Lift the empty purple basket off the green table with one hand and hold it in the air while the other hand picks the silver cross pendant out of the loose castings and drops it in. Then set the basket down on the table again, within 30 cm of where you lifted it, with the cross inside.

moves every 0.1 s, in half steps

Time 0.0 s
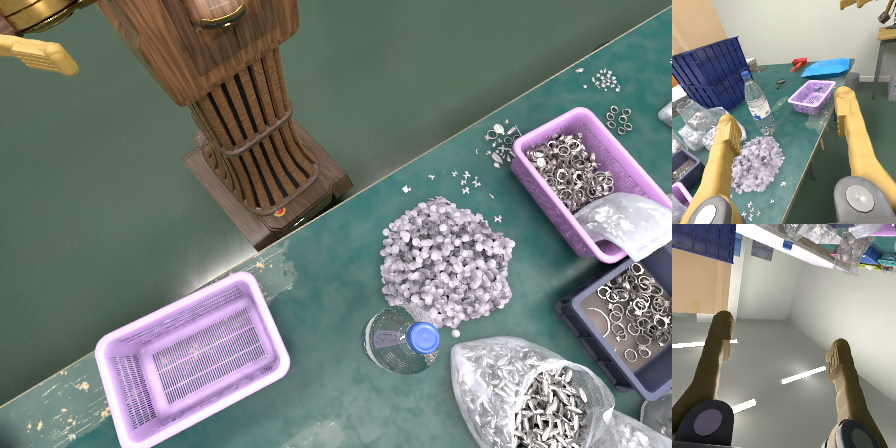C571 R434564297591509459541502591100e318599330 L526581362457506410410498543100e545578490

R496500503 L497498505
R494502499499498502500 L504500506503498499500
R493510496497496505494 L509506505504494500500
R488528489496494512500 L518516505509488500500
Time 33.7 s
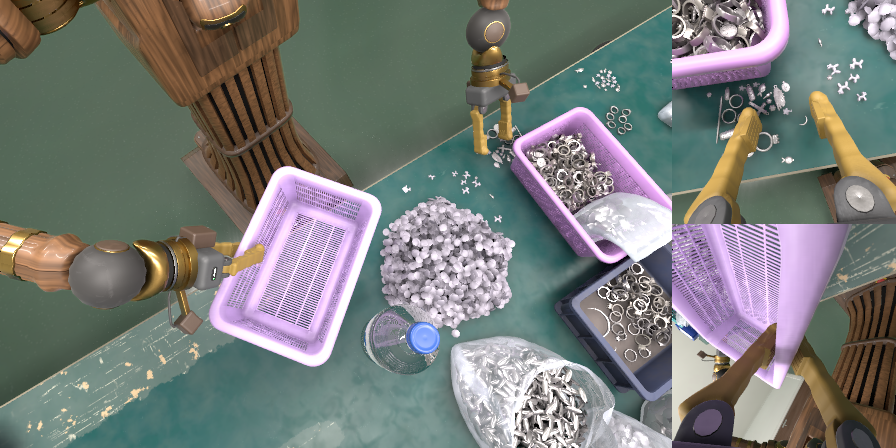C571 R467641287556577531420540544002e363591297 L580666351529577443417490445054e547565432

L519484525519494489500
L516488522516496490500
L510492516
hold
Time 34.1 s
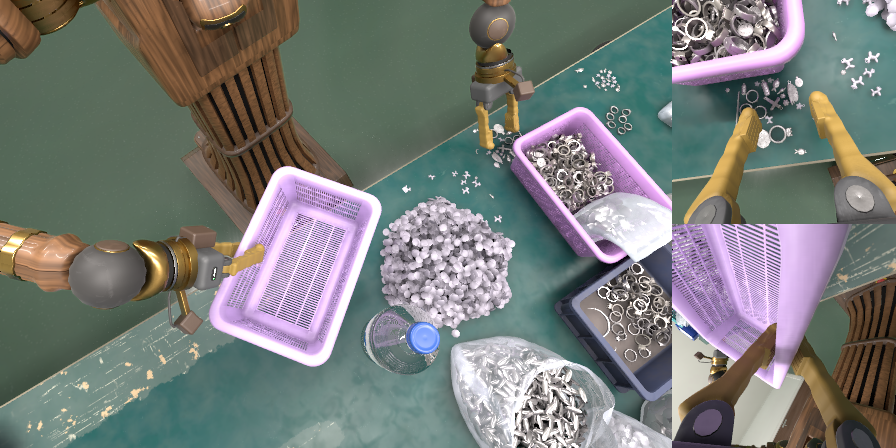C571 R467641287556577531420540544002e363591297 L582665354534580450418499442054e541559426

L501498507503498499500
hold
hold
hold
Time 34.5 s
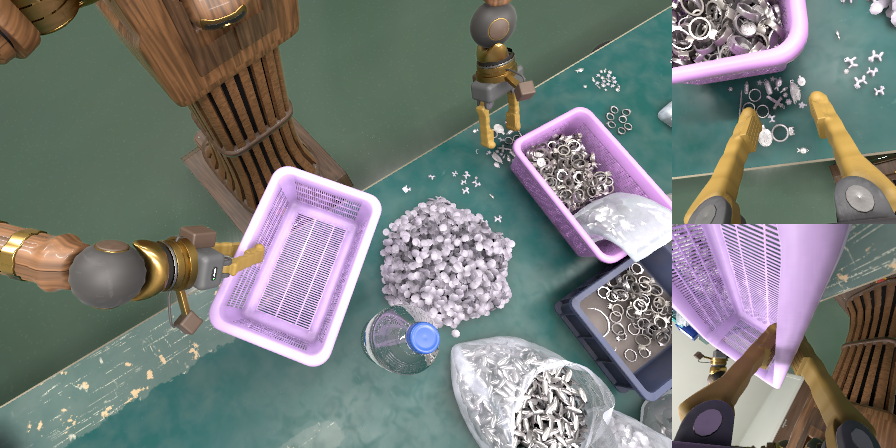C571 R467641287556577531420540544002e363591297 L583664354534581452419500442054e540558425

L491500509496500500500
L480502512492502498500e517526506
L461504518483504498500
L444504521477508497500
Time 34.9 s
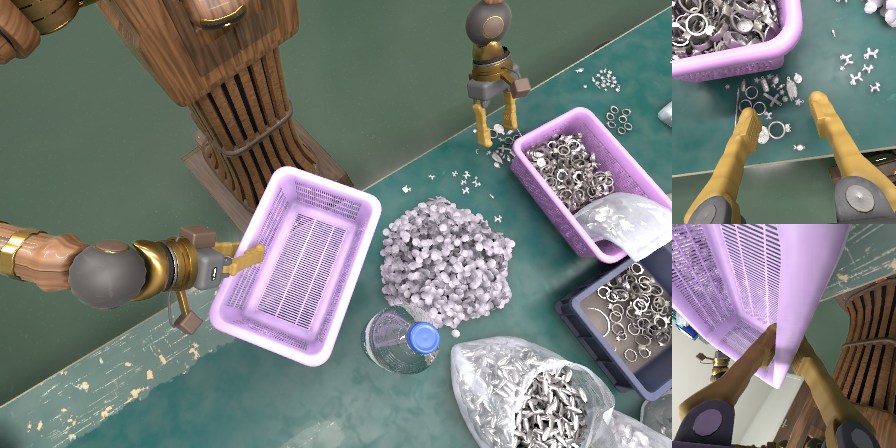C571 R467641287556577531420540544002e363591297 L580665355534579449418499443054e543560429

L429502524469510495500
L424500526465510493500
L427498524465510493500
L435498521469508495500
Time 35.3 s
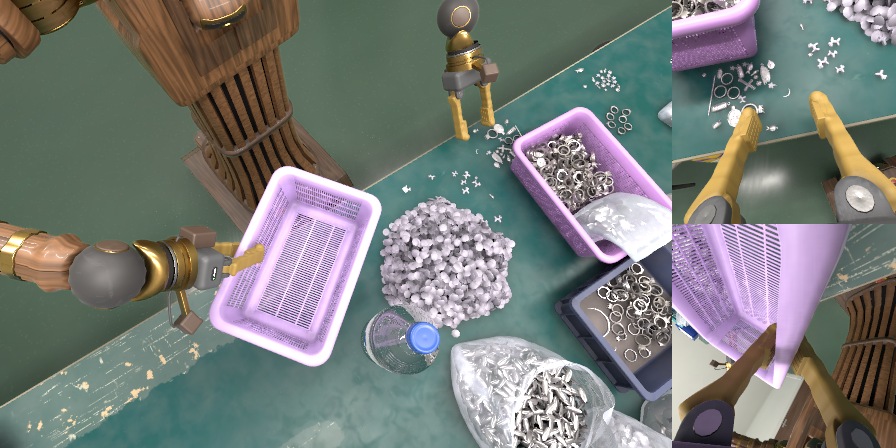C571 R467641287556577531420540544002e363591297 L571666358533570437416493447054e551571447

L454506515477506497500
L472516510486504497500
L487522507
L494522504
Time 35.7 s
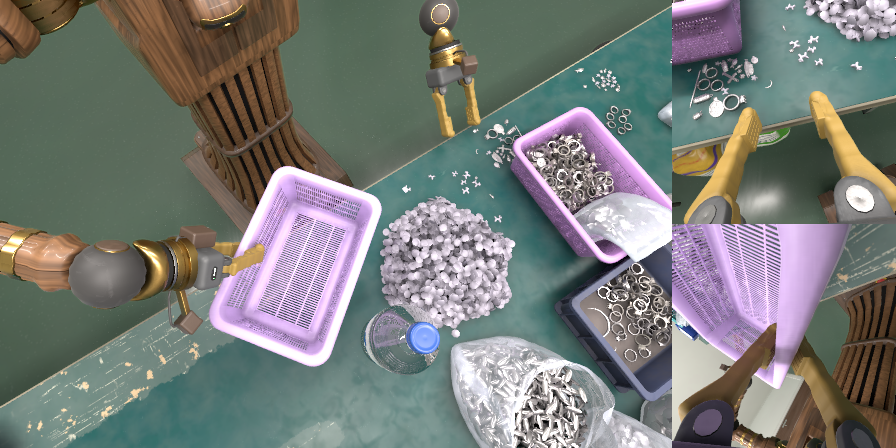C571 R467641287556577531420540544002e363591297 L564668360533561428414488451054e554580455

hold
hold
L499502502
L503500499
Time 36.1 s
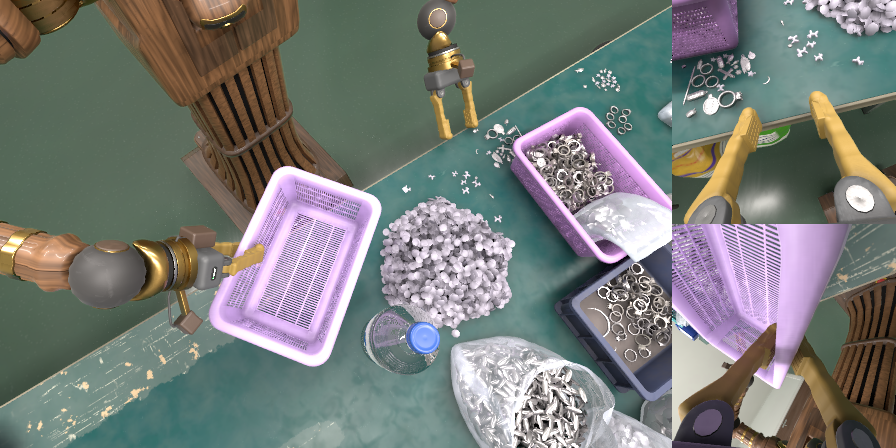C571 R467641287556577531420540544002e363591297 L564670360533561428414488451054e555582455

L505500496
L507500490
L509500487
L509500487
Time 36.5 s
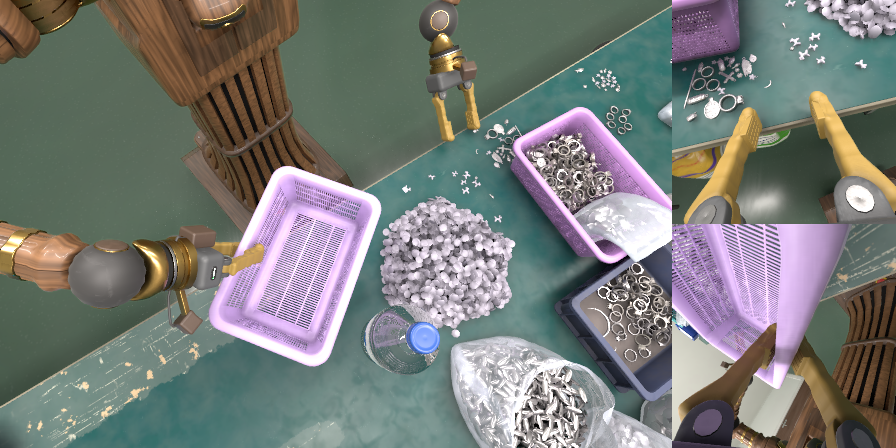C571 R467641287556577531420540544002e363591297 L565670359533561428414488451054e554582454

L508500488
L507500490
hold
hold
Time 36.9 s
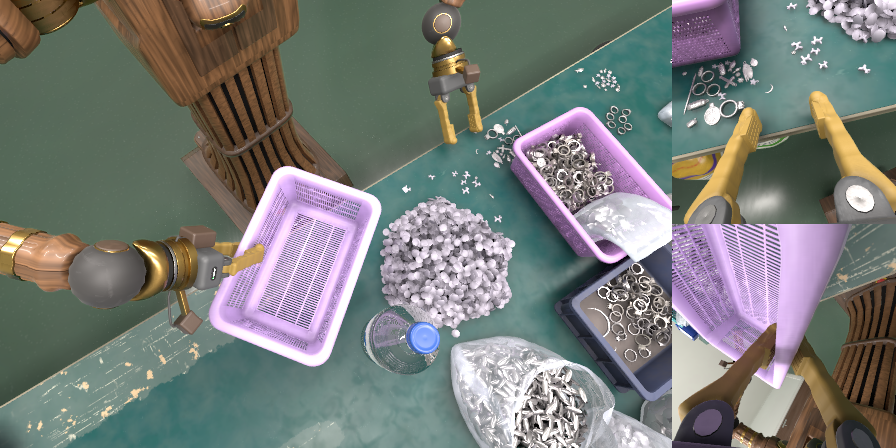C571 R467641287556577531420540544002e363591297 L566670357533561428414488451054e554582453

L500492500
L499484502
L501476503502500501500
L507472504504498502500
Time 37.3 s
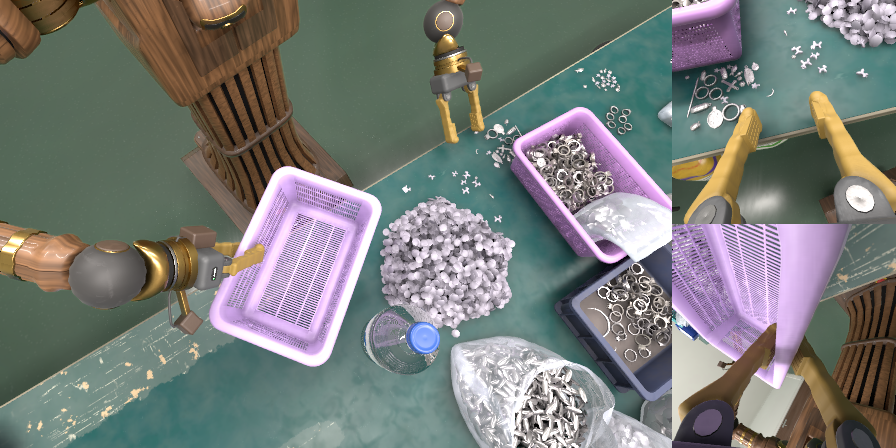C571 R467641287556577531420540544002e363591297 L566668357532561428414488451054e554581453

L521478502513496502500
L538484497521494504500
L553490493529492504500
L563492492534490504500
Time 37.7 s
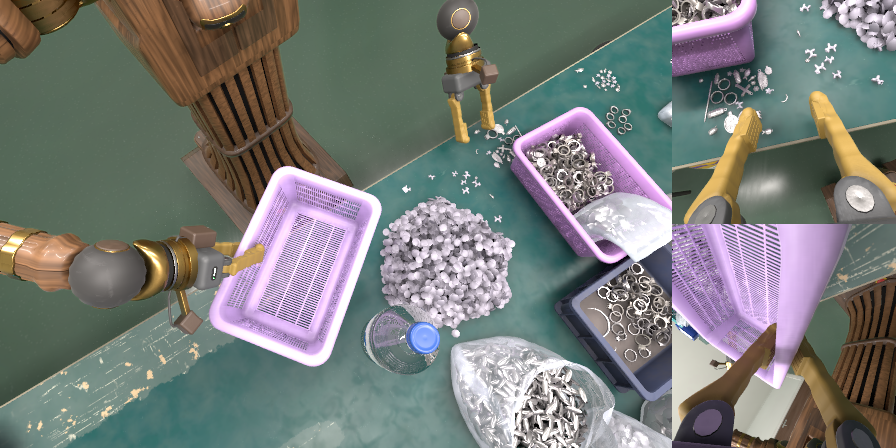C571 R467641287556577531420540544002e363591297 L572666356533570436415492447054e552572447

L564490493534490504500
L560488492529490504500
L547488495523492503500
L532490498517494502500
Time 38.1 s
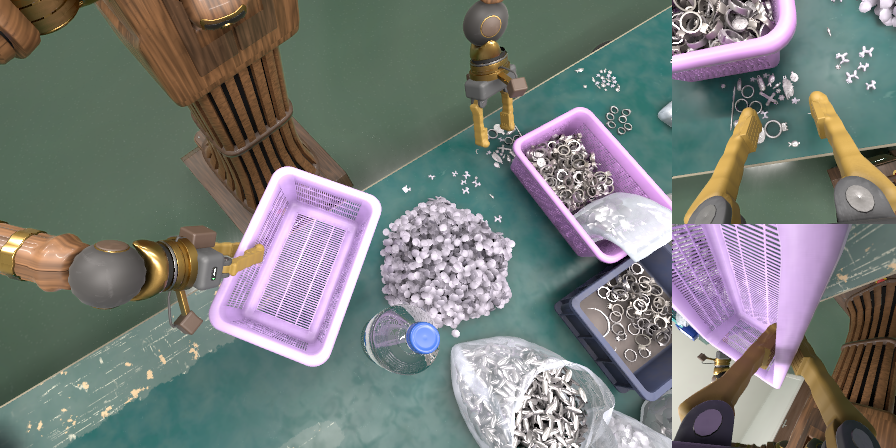C571 R467641287556577531420540544002e363591298 L581665355534579449418498443054e544561430

L518494500
hold
hold
hold
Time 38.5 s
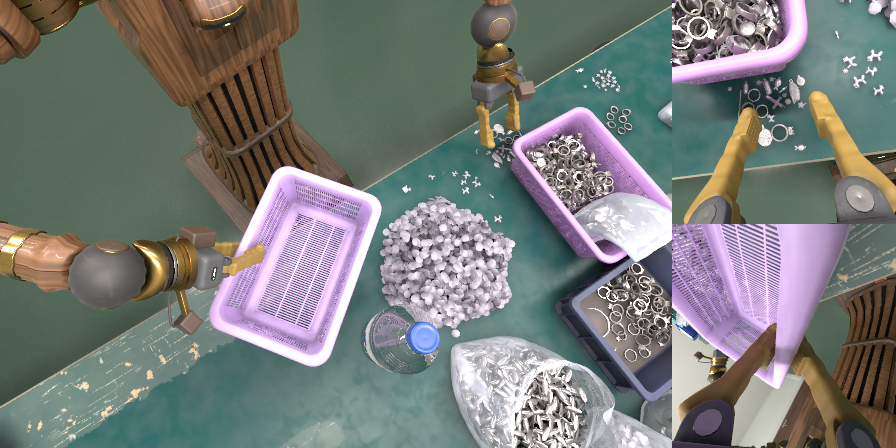C571 R467641287556577531420540544002e363591297 L582664354534581452418500442054e540558425

hold
L505504503498498499460
L513508497499498497460
L522516491497498496460
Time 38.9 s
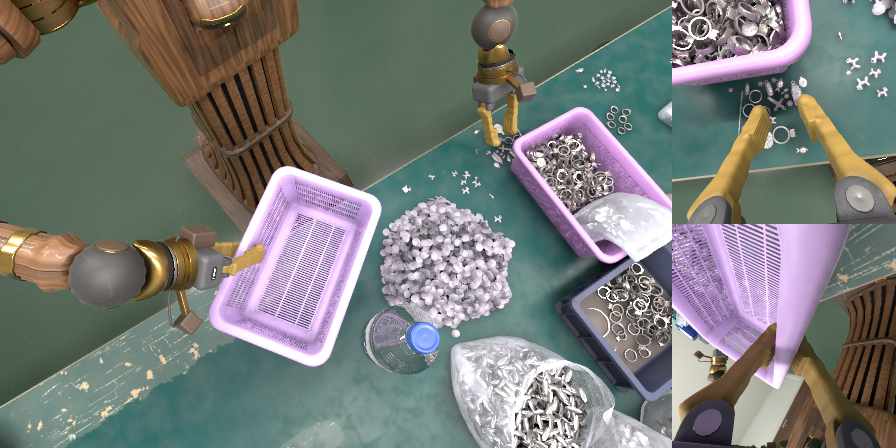C571 R467641287556577531420540544002e363591297 L584665354535580452419500442021e541559425

L529520488497500496469
L526522489496500495500
L522522491
L515520497
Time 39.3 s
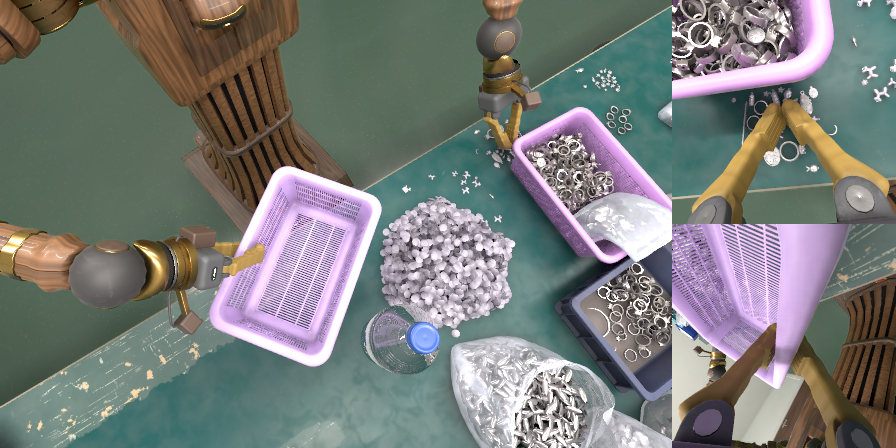C571 R467641287556577531420540544002e363591297 L588669351536579450419501442000e543564424

L507520499
L503518504
L500516504
L499510506
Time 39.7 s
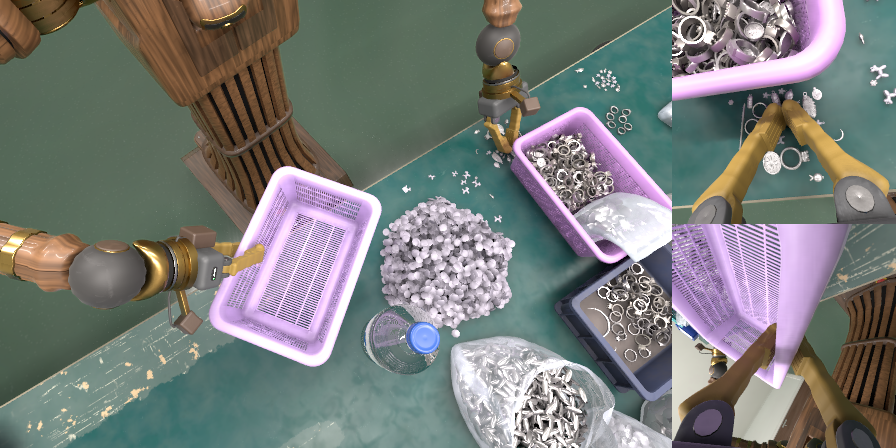C571 R467641287556577531420540544002e363591297 L589671351536579450419501442000e544568423

hold
hold
hold
hold
L498506508500502500500
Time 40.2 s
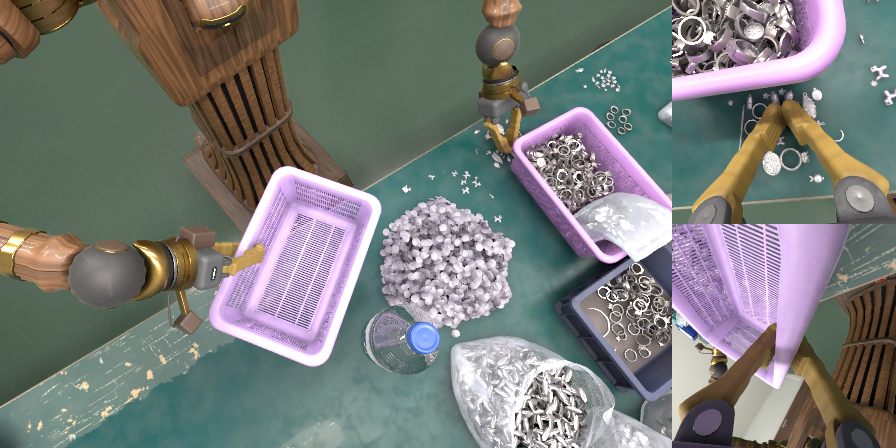C571 R467641287556577531420540544002e363591297 L589671351537578450419501442000e544568424

L498506508500506500500
L497506510500510500500
L496506512502514501500
L494506512502516501500
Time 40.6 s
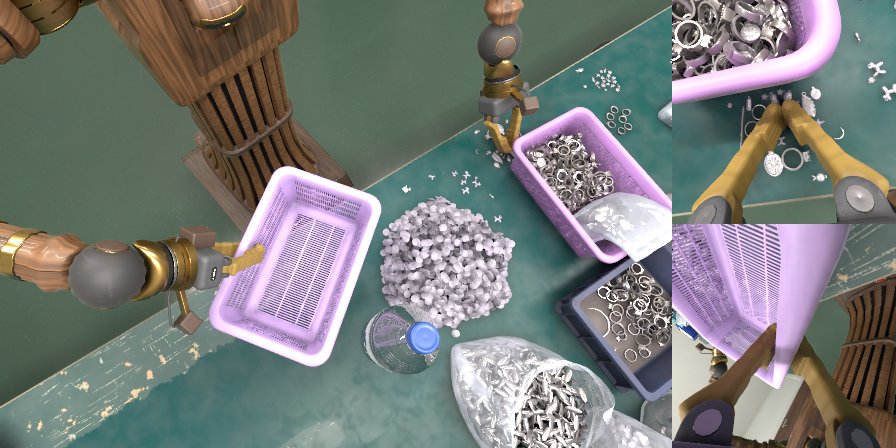C571 R467641287556577531420540544002e363591297 L589671351534578447416500446000e546569426

L490506515502520501500
L486506515502526501500
L478506516502528501500
L475506514502530501500
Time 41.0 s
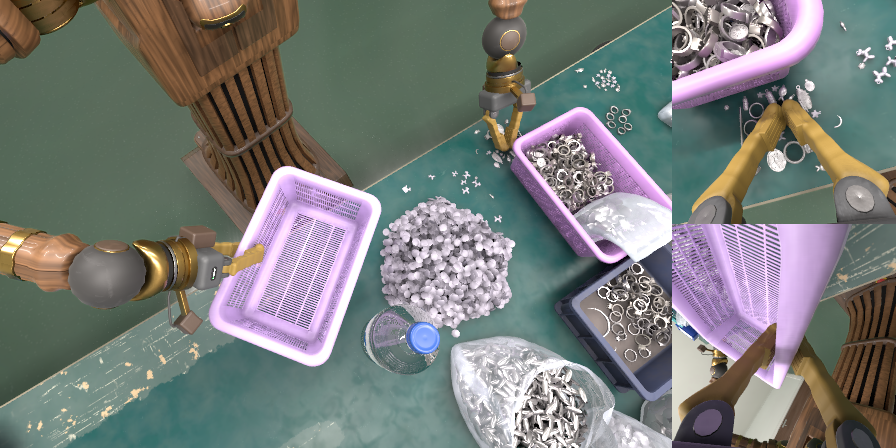C571 R467641287556577531420540544002e363591297 L587671352527578444410501457000e548570430

L469506511502530501500
L470506507502530501500
L469502504500530500500
L466502505500530500500
